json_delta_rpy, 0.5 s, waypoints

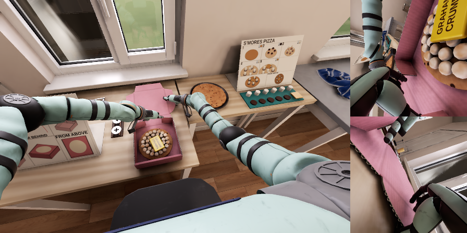R 633 -101 874, 55 23 -80, 31 84 45, 24, tips 15 14 90, 14 65 92, 5 36 63. L 513 10 893, 42 0 -91, 0 100 0, 61, tips 12 11 103, 12 -89 104, 5 -37 62. Base. Head -12 52. Camera 82 -16 1481, 58 -13 -81, -21 -98 1

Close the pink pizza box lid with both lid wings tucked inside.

{"right": {"position": {"x": -0.3, "y": 0.6, "z": -0.3}, "rotation": {"roll": 0.2, "pitch": -0.1, "yaw": -0.1}, "thumb": {"thumb_x": 1.0, "thumb_y": 0.0, "thumb_z": -0.1}, "middle": {"middle_x": 0.0, "middle_y": 0.0, "middle_z": -0.2}}, "left": {"position": {"x": -34.3, "y": 1.4, "z": -12.9}, "rotation": {"roll": 0.2, "pitch": -3.0, "yaw": 0.0}, "thumb": {"thumb_x": 0.2, "thumb_y": 0.1, "thumb_z": 0.0}, "index": {"index_x": 0.1, "index_y": -0.2, "index_z": 0.1}, "middle": {"middle_x": 0.0, "middle_y": 0.1, "middle_z": -0.1}}, "base": {"forward": 0.0, "left": -0.1, "turn_left": 0.0}}
